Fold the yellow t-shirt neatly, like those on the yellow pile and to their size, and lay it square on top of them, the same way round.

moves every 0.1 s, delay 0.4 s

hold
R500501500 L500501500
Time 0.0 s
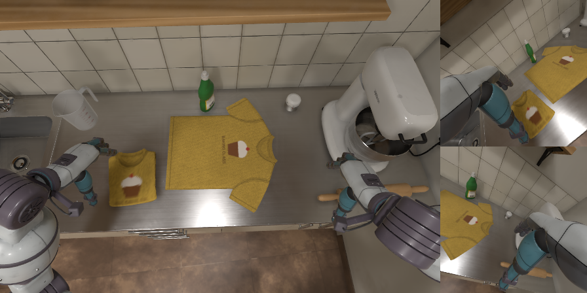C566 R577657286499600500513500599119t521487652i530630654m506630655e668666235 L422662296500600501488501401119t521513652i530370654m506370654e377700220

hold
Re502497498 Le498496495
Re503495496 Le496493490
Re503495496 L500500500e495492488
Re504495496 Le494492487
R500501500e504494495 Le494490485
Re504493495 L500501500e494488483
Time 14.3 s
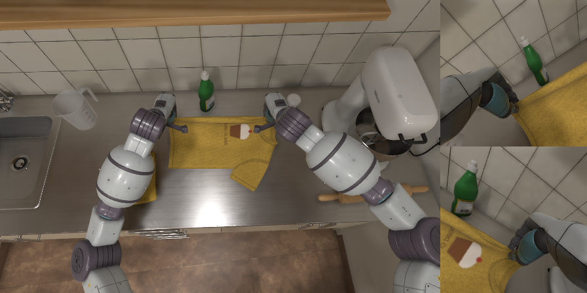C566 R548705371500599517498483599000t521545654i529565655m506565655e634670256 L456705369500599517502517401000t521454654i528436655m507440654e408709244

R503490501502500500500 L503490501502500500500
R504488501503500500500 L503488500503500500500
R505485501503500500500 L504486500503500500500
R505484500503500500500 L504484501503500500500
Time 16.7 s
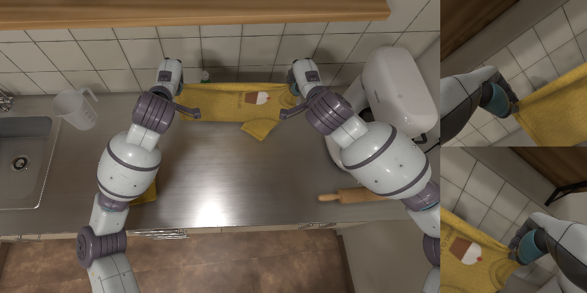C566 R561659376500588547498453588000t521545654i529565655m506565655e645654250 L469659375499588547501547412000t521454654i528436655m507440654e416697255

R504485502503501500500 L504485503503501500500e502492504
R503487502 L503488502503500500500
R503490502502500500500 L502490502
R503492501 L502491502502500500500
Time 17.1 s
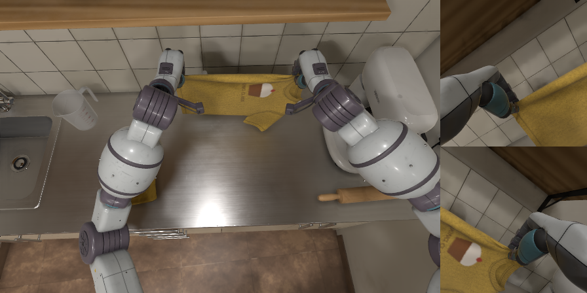C566 R563651377500586551499449586000t521545654i529565655m506565655e645651249 L471651376499586551501551414000t521454654i528436655m507440654e419694257

R503495501501500500500 L502494501
R501496501501500500500 L501497500
R500497500 L500498500
hold
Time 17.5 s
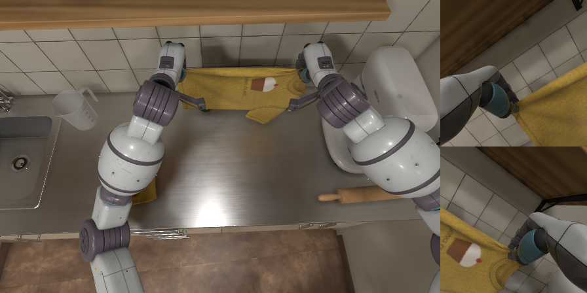C566 R564647378500584554499446584000t521545654i529565655m506565655e645650249 L472646377500584554501554416000t521454654i528436655m507440654e420692258

hold
L500500500
hold
hold
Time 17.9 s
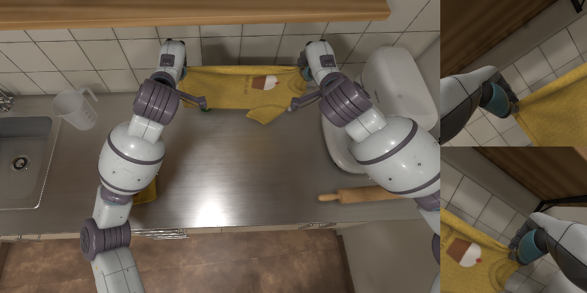C566 R565645378500584554499446584000t521545654i529565655m506565655e645650249 L472645377499584555501555416000t521454654i528436655m507440654e420691259

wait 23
R501500502 L501500500
R502501503500499500500 L502501500
R504504506 L504503500500499500500
R507505509500498500500 L506505500500498500500
R508507510500497500500 L509508499500497500500
R509509510500497501500 L510509499500497500500
R509512507501497501500 L509511499500497501500
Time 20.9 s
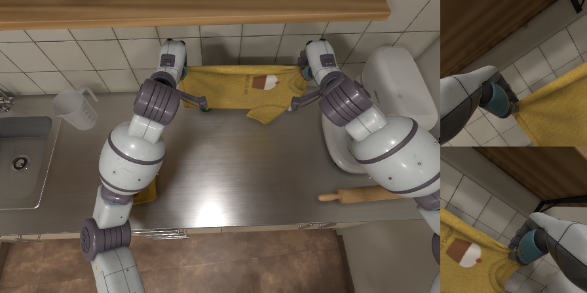C566 R565645379500584554498446584000t521545654i529565655m506565655e645650249 L473645377499584555501555416000t521454654i528436655m507440654e421691259

R508513503500498500500 L506513499500497501500
R505515495499500500500 L505515499499500500500
R502515488499502500500 L502515498499503500500
R501515484499504500500 L499515498499504500500
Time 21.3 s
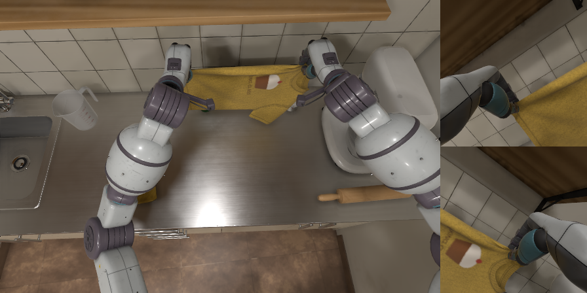C566 R569649383497584554495446584000t521545654i529565655m506565655e647653248 L477649377497584555505555416000t521454654i528436655m507440654e423694260

R500513483499504500500 L499513498499504500500
R498512483498504500500 L499512497498504500500
R498512483498505500500 L498511497498504500500e491503493
R497511482498505500500 L497511497499504500500e490503492
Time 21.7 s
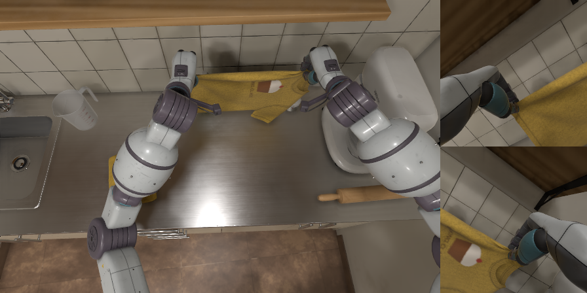C566 R571656381498585553496447584000t521545654i529565655m506565655e651656246 L478655377497584554503554416000t521454654i528436655m507440654e422698258

R495511481498504499500 L496511496499504500500
R495511481498504499500 L497511495498505499500
R495511481498504500500 L497510495499505500500
R495511481498504500500 L496511495499504500500
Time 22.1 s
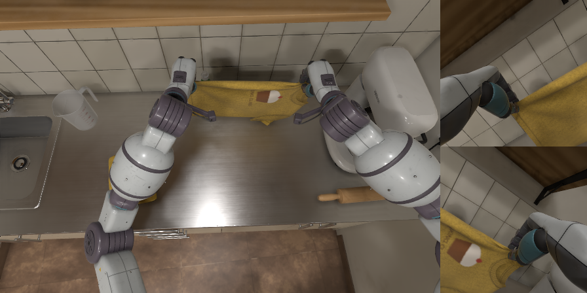C566 R570661373501585552502448585000t521545654i529565655m506565655e653658245 L478661375500585552498552415000t521454654i528436655m507440654e418700255

R496511482499504500500 L496511495498504500500
R496511482499504500500 L496511494498504500500
R496511483498504500500 L497512493499504500500
R496512483498503500500 L497512492499503500500
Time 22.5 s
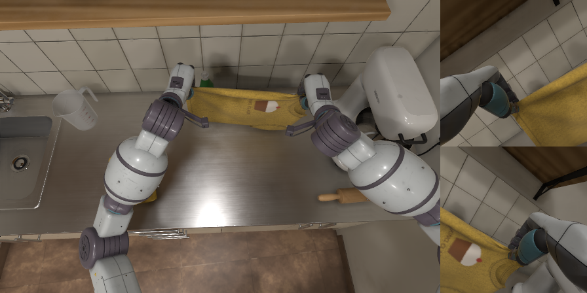C566 R568666364504586550507450586000t521545654i529565655m506565655e655659244 L477666373504586550492551414000t521454654i528436655m507440654e415702252

R497513483498502500500 L497513491498501500500
R498514484497501500500 L498514489498501500500
R497514485 L498513488498501500500
R497514485498500500500 L497514487
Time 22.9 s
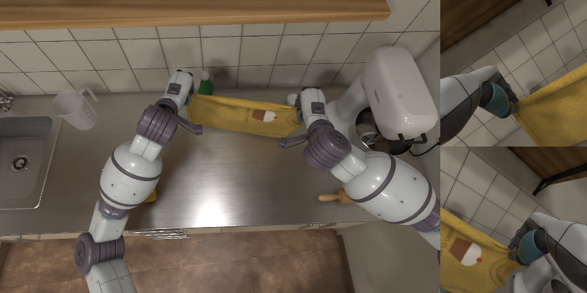C566 R567670357506587549512451586000t521545654i529565655m506565655e656660243 L476670371506587549488549414000t521454654i528436655m507440654e412704249

R497514485498500500500 L497514486498500500500
R498513487498501500500 L498513486
R499512489 L498511487
R499510491 L498510490499501501500
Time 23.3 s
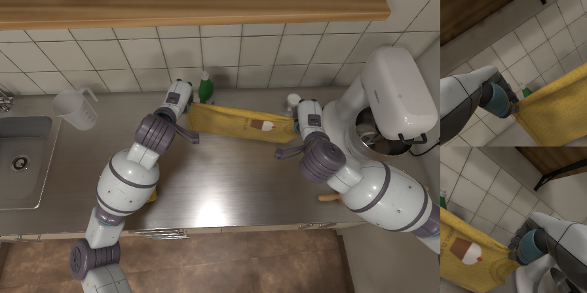C566 R566677349507588546514453587000t521545654i529565655m506565655e658663242 L475677365507588546486547413000t521454654i528436655m507440654e407707243

R499507493499500500500 L499507492e493499494
R499504496 L499505495499500500500e494498496
R499502498499500500500 L499503497
R500501499
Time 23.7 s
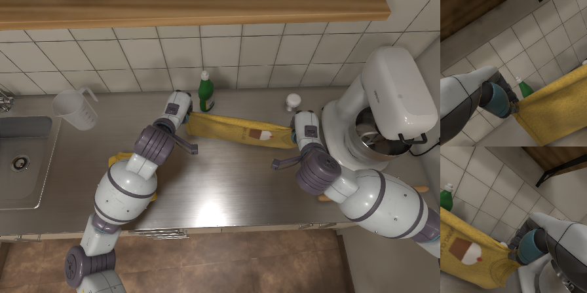C566 R565682344507589545514455588000t521545654i529565655m506565655e660666241 L474682359507589545486545412000t521454654i528436655m507440654e404710239

hold
hold
hold
hold
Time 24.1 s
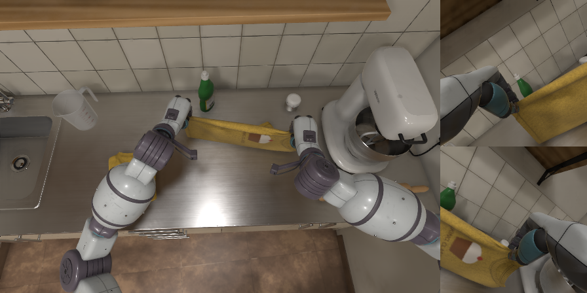C566 R565684342507590544514456589000t521545654i529565655m506565655e660666241 L473684357507589544486545412000t521454654i528436655m507440654e402709238

hold
hold
hold
hold
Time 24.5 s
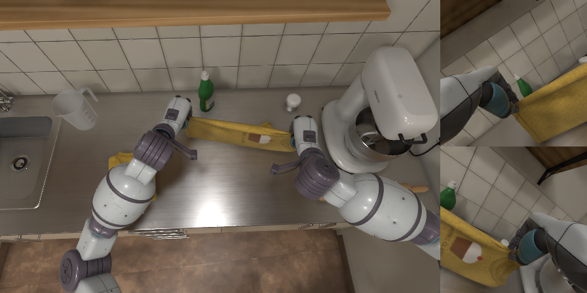C566 R565684342507590544515456589000t521545654i529565655m506565655e660666241 L473684357507590544485544412000t521454654i528436655m507440654e402709238

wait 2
R500500499 L500501499
R500501498 L500502498
R499503496 L499503496499500500500
R499505495499500500500 L498504495
R499507493 L498507493
R498509490499500500500 L498509490499500500500
R498511488499500500500 L497511488
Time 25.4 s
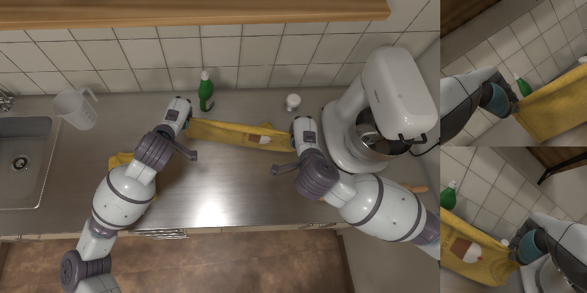C566 R564685341507590544515456589000t521545654i529565655m506565655e660666240 L473685356507590543485544411000t521454654i528436655m507440654e401710237

R498512487499500500500 L497512487499500501500
R498513485498500500500 L497513486
R498514485 L497513485498500500500
R497514485498500500500 L497514485
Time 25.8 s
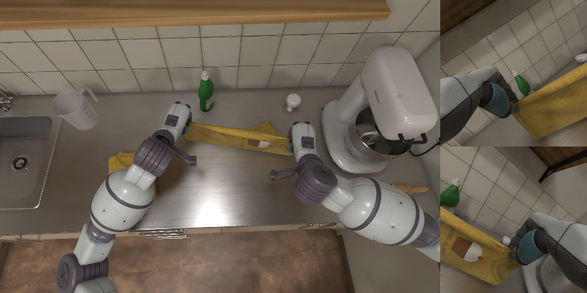C566 R564689337507590542514457589000t521545654i529565655m506565655e661668240 L473689352507590543486543411000t521454654i528436655m507440654e399711233

R497515485 L498514485498501500500
R497515485 L497515485
R497515485498500500500 L497514485499500500500
R497514485 L497514486498500501500
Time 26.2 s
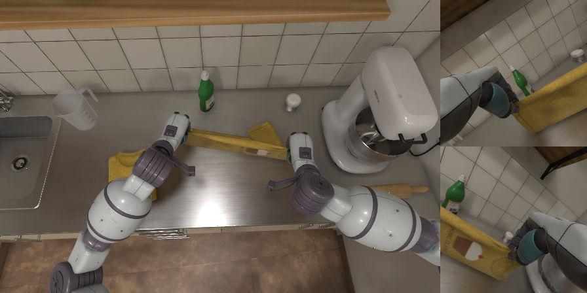C566 R563695330507591540514459590000t521545654i529565655m506565655e662671238 L472695346506591541485541410000t521454654i528436655m507440654e395712227

R498513486498501500500 L496515486
R498514486497501500500 L497515485498500500500
R497515486 L497515485498500500500
R497515485498500500500 L497514486498500501500
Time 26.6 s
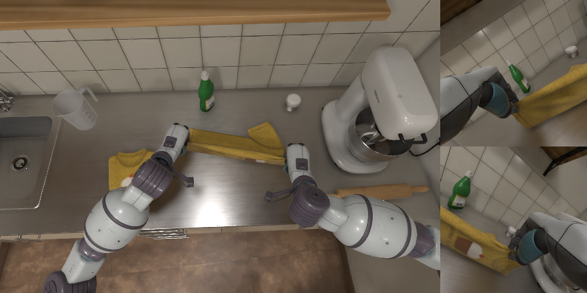C566 R561701324506592539514461591000t521545654i529565655m506565655e664674237 L470701339506592539485540409000t521454654i528436655m507440654e390713221

R498515485498500500500 L497514486497500500500
R498515486498500501500 L497515486
R497515486498500501500 L497515486498500501500e490495486
R497514486497500500500 L497515486498500501500e491494487
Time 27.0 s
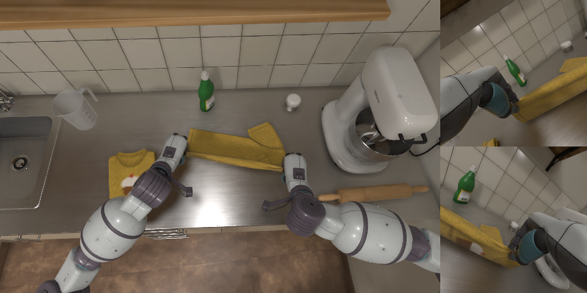C566 R560708317506593536515463592000t521545654i529565655m506565655e664677237 L469708333506593537484537409000t521454654i528436655m507440654e386713215

R498514485 L497514485498500500500e491494486
R498514485498500500500 L497515485498500500500
R498514485498500500500 L497514485498500501500
R497514485498500500500 L498513485497500501500
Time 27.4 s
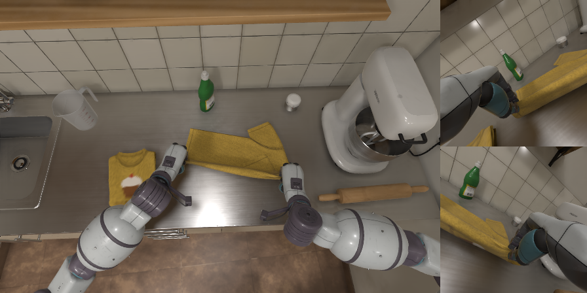C566 R559714311505594533515466593000t521545654i529565655m506565655e665680236 L468714326505594534485535407000t521454654i528436655m507440654e382711208

R497514485497500500500 L497513485497500500500
R497512485497500501500 L497513485497500500500
R497511485497500501500 L497512485
R498510487 L497510487498500501500
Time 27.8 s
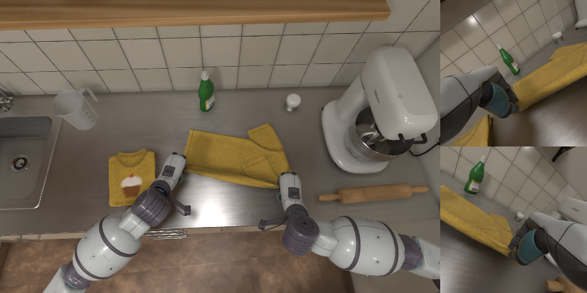C566 R558721304505595531515469594000t521545654i529565655m506565655e665683235 L467720319505595531484532406000t521454654i528436655m507440654e379710202

R499509489498500500500 L498508489498500501500
R499507491 L499507491498500500500
R499505493498500500500 L499506493498500500500
R499503496 L499503496
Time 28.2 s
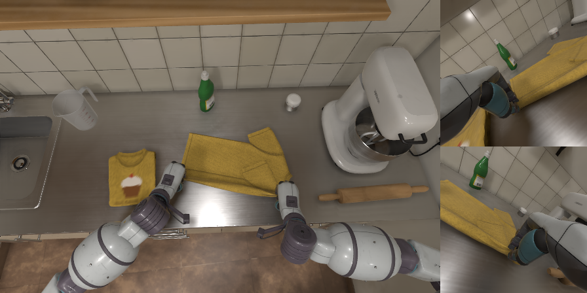C566 R557726298504596528516472595000t521545654i529565655m506565655e665686234 L466726313504596528484529405000t521454654i528436655m507440654e375706197

R500502498 L499502498
hold
R500501499
hold
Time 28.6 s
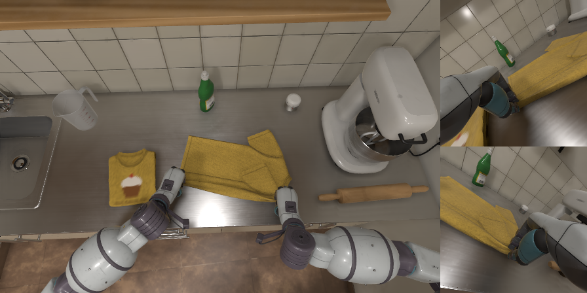C566 R557728295504597526516474595000t521545654i529565655m506565655e665687234 L466728310504596526484527405000t521454654i528436655m507440654e374705195

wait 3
R500500498t504530487i499480491m501491495 L500500498t503469487i501520491m500507496
R499500496t502515494i500496497m500502498 L499500496t502485494i501503498m499495499
R499500495t500494499i498514501m500513500 L499500495t501507499i503487500m499480501
R499500495t498485499i496521500m500519500 L499500495t501516500i503482501m499476501
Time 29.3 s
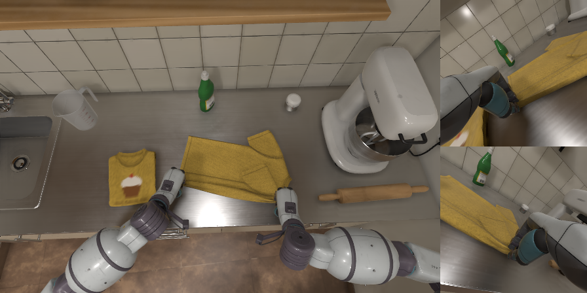C566 R557728294504597525516474595000t521545654i529565655m506565655e665687234 L466728310504596526484526405000t521454654i528436655m507440654e374705195

R500500496t499481501i497520500m500517500 L499499495499500500500t500520500i502481500m500481500
R500499496498500500500t500488501i498511499m500510500 L499499496498500500500t500512500i501488499m500491500
R500498497t500497500m500503500 L499498497497500500500t500504500i501496499
R499497498498500501500i500499500 L500498498497500501500
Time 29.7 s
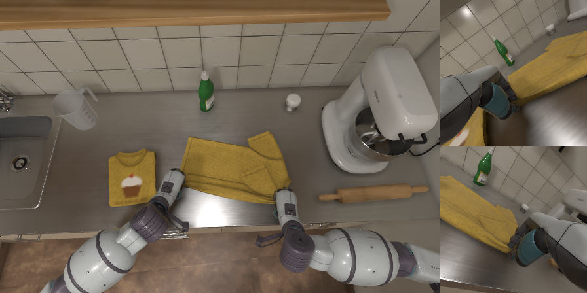C566 R556728293504597525516474595007t522545652i531572655m506573654e665688234 L465728308504596526484526405006t522455652i529429655m506428654e373703194

R499495499497500501500 L500496499498500501500t500499500
R500493500497500500500 L500493500498500500500
R501490501497500500500 L500490500497500500500
R500487501496500501500 L500487501496500501500
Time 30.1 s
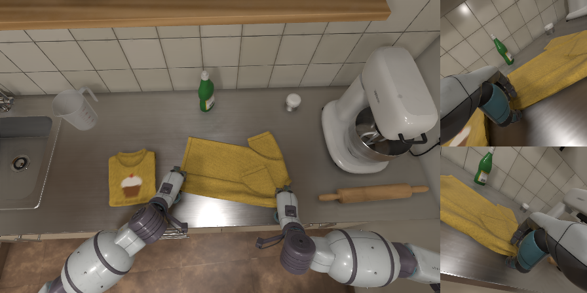C566 R556728291504597523516477596036t521530653i529586654m506586654e665687234 L465728306504597523484523404036t522471653i530414655m506414654e373702194

R500483502496500501500 L501483502495500501500
R500481503495500501500 L501480503495500501500
R501480504494500501500 L500480504494500501500
R501479505494500501500 L501480505494500501500
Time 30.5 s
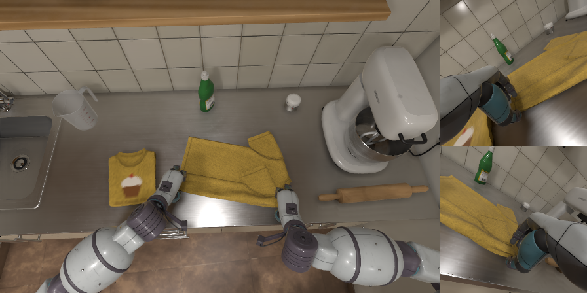C566 R556723291503598518516482597035t521530653i530585655m506586654e665684234 L465723306503598519484519403035t522470653i530414655m506414654e374702197

R501482506494500501500 L502482506494501501500
R501486506495500501500e497496503 L502486506495500501500
R501492504 L501492503497500501500
L500497501
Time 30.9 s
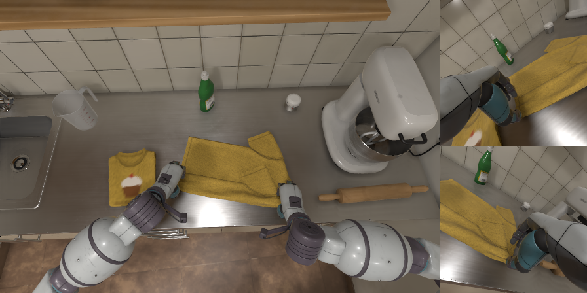C566 R556715292502599510516490598035t521530653i530585655m506586654e665679236 L465715307502599510484511402035t522470653i530414655m506414654e377703205

hold
hold
R501501502t500498500i500502500m500502500 L501501502t500502500i500498500m500498500
R502503505499500500500t500495500i500506500m500505500 L503503505t500506500i500495500m500494500
